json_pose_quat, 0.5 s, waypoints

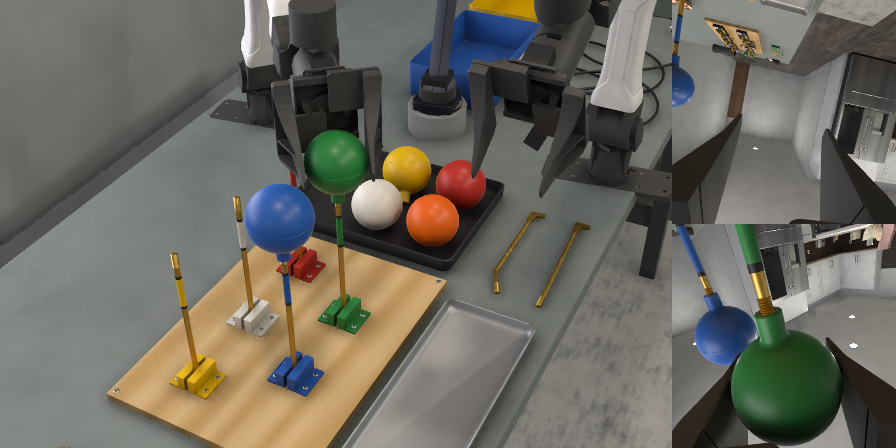R 540 44 252, 86 51 0, -51 86 0, 75. L 501 231 266, 91 -13 -40, 14 99 -1, 75. Camera 1339 393 842, -73 -32 -60, -37 93 -4
{"right": {"position": [0.540, 0.044, 0.252], "rotation": [0.684, -0.185, 0.681, 0.186], "gripper": 0.075}, "left": {"position": [0.501, 0.231, 0.266], "rotation": [0.545, 0.055, 0.836, -0.044], "gripper": 0.075}}

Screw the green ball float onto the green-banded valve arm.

{"right": {"position": [0.513, 0.030, 0.252], "rotation": [0.683, -0.189, 0.679, 0.193]}, "left": {"position": [0.501, 0.230, 0.265], "rotation": [0.543, 0.057, 0.837, -0.045]}}
